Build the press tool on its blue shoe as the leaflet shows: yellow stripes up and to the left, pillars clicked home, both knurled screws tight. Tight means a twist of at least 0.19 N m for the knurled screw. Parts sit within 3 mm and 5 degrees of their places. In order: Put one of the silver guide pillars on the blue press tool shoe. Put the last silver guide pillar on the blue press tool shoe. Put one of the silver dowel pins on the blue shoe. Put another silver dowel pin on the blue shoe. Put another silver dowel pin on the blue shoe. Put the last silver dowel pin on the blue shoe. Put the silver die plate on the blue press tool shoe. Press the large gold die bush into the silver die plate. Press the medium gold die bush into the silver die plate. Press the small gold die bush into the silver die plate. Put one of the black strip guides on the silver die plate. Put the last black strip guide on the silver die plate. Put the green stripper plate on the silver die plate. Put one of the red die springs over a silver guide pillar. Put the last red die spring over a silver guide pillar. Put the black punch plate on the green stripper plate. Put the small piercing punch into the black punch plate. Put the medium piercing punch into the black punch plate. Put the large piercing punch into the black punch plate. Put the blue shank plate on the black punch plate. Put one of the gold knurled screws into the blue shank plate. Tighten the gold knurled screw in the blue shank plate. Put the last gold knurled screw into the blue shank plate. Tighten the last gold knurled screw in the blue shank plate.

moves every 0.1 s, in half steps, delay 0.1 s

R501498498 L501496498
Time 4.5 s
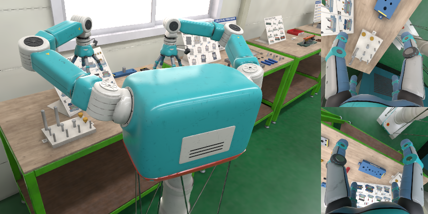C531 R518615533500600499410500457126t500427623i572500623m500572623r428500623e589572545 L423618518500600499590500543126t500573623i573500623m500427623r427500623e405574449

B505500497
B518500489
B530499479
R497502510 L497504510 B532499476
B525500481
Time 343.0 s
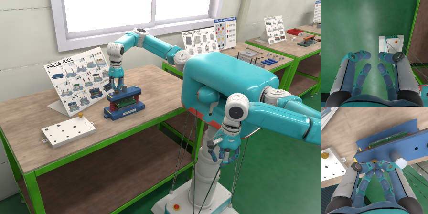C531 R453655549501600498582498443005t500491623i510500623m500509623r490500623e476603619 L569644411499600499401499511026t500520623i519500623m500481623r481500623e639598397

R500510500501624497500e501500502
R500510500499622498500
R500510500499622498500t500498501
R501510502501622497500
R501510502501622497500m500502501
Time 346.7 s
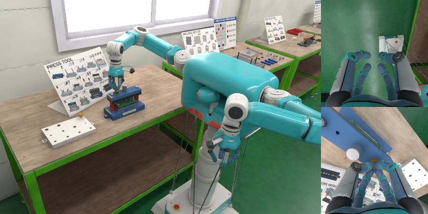C531 R453654549502600499436500423006t500490623i510500623m500510623r490500623e477602619 L569644411499600499401499511026t500520623i519500623m500481623r481500623e639598397

R502498499499380503500
R501498502499380503500
R501498502498382501500
R501496502498380501500
R503498501501380502500
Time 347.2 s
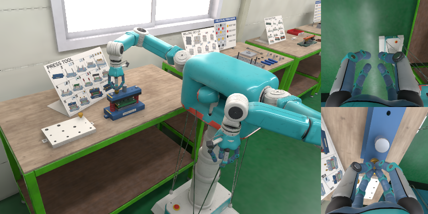C531 R453654549502600498542497409006t500490623i510500623m500510623r490500623e477604619 L569644411499600499401499511026t500520623i519500623m500481623r481500623e639598397

R502498499501380502500e500496500
R500498500498380501500
R501496502498382501500
R501498502499382503500
R503498501499380503500
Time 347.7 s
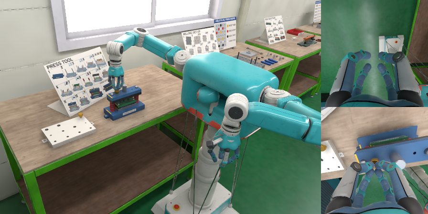C531 R453654549502600498599498487006t500490623i510500623m500510623r490500623e476603619 L569644411499600499401499511026t500520623i519500623m500481623r481500623e639598397

R502496499500380500500
R501498502500380500500
R500500500498390501500
R503510501498430501500
R503518501500482500500
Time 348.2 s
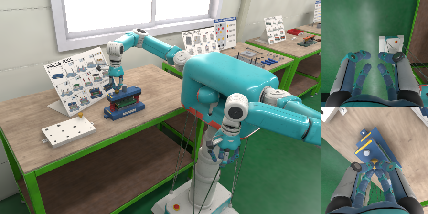C531 R453654549502600498551500586006t500490623i510500623m500510623r490500623e476605619 L569644411499600499401499511026t500520623i519500623m500481623r481500623e639598397

R501514502500546500500
R500510500502594499500
R500510500501618497500
R500510500501622497500e500496500
R501510502501622497500i500500501m500501501e503492501
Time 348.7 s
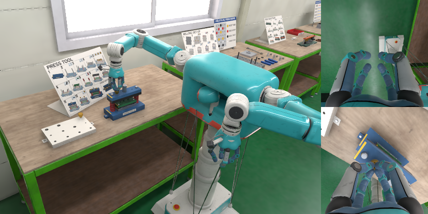C531 R453656549502600498593499538006t500490623i510500623m500509623r490500623e476605619 L569644411499600499401499511026t500520623i519500623m500481623r481500623e639598397

R501508502501622497500
R501508502501622497500t500500501r499500501
R501510502501622497500
R501510502502622499500t500499501i501500501
R500510500501624497500
